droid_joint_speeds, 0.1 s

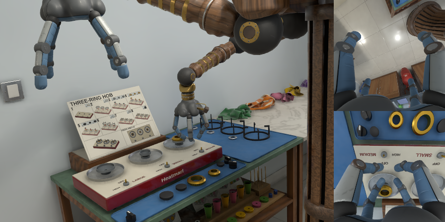R joints 48 81 -112 122 70 -77 52, 527 -159 145, 1 0 -100, 90 44 0, 48, tips 0 -36 177, 32 0 176, 0 32 176, -32 0 176. L joints -6 112 72 116 -118 -96 -25, 359 625 580, 0 0 -100, 0 -100 0, 195, tips 0 110 179, 110 0 179, 0 -110 179, -110 0 179. Torso joints 445. Base. Camera -171 1145 661, 51 -82 -25, -86 -51 -10

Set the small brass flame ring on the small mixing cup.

[-0.13, -0.19, -0.19, 0.42, -0.39, -0.15, 0.55, 0.68, 0.000, 0.000, 0.000, 0.000, 0.000, 0.000, 0.000, 0.000, 0.000, 0.000, 0.000, 0.000, 0.00, 0.00, 0.00, 0.00, 0.00, 0.00, 0.00, 0.00, 0.000, 0.000, 0.000, 0.000, 0.000, 0.000, 0.000, 0.000, 0.000, 0.000, 0.000, 0.000, 0.002, 0.000, 0.000, 0.00]
